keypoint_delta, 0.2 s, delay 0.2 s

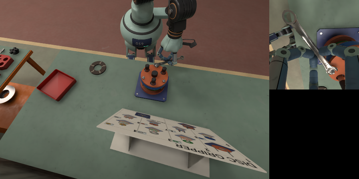R 159 508 442, 0 100 -7, -68 -5 -73, 8, tips 0 -9 133, 18 9 133, -7 2 132. Base. Camera 614, -2 88 48, 100 2 0

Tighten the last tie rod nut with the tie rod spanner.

R505499492494500491502500504t500504498i495498497m504499497 B500500500
